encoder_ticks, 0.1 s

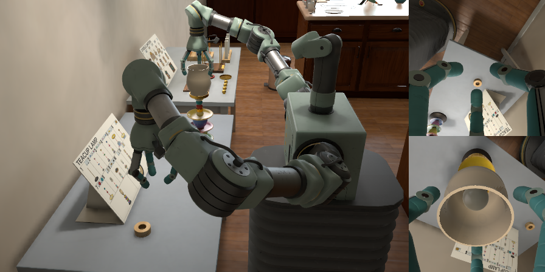R joints 141 61 -128 61 -128 139 30, 440 -581 1179, 0 0 -100, -2 100 0, 105, tips 0 -61 147, 53 30 147, -52 30 147. L joints 124 48 -90 97 -120 144 53, 437 273 1199, 0 0 -100, 57 82 0, 41, tips 0 28 146, 25 -15 146, -25 -15 146. Torso joints 353. Base. Camera 228 1015 1704, 11 -88 -47, -99 -11 -3
3656,2742,596,2739,592,3630,2391,105,0,-61,147,53,30,147,-52,30,147,3454,2592,1025,3156,682,3684,2653,41,0,28,146,25,-15,146,-25,-15,146,353,0,0,2048

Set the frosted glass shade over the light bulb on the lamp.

3667,2728,583,2718,591,3643,2370,106,0,-61,147,53,30,147,-52,31,147,3454,2592,1025,3156,682,3684,2652,41,0,28,146,25,-15,146,-25,-15,146,353,0,0,2048
